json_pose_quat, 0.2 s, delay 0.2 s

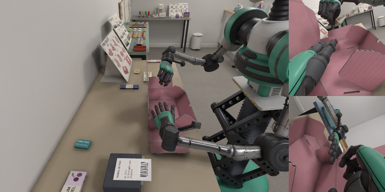R 454 -76 117, 40 43 -81, -21 90 38, 29, tips 17 17 107, 16 77 108, 6 43 74, -10 41 66, -21 39 60. L 425 116 28, -25 -52 -82, -31 84 -44, 29, tips 55 -104 75, 27 -143 97, 4 -153 102, -18 -145 98, -40 -123 85. Base. Camera 529 701 560, 2 -84 -55, -100 -2 0
{"right": {"position": [0.454, -0.076, 0.117], "rotation": [0.224, -0.059, 0.949, 0.212], "gripper": 0.029, "thumb": [0.017, 0.017, 0.107], "index": [0.016, 0.077, 0.108], "middle": [0.006, 0.043, 0.074], "ring": [-0.010, 0.041, 0.066], "little": [-0.021, 0.039, 0.060]}, "left": {"position": [0.425, 0.116, 0.028], "rotation": [0.162, 0.119, -0.946, 0.255], "gripper": 0.029, "thumb": [0.055, -0.104, 0.075], "index": [0.027, -0.143, 0.097], "middle": [0.004, -0.153, 0.102], "ring": [-0.018, -0.145, 0.098], "little": [-0.040, -0.123, 0.085]}, "base": [0.000, 0.000, 0.000]}

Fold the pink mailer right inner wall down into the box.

{"right": {"position": [0.382, -0.077, 0.123], "rotation": [0.087, -0.028, 0.970, 0.225], "gripper": 0.028, "thumb": [0.017, 0.016, 0.106]}, "left": {"position": [0.423, 0.115, 0.021], "rotation": [0.183, 0.124, -0.942, 0.252], "gripper": 0.030, "index": [0.027, -0.142, 0.098], "ring": [-0.018, -0.145, 0.097], "little": [-0.042, -0.120, 0.087]}}
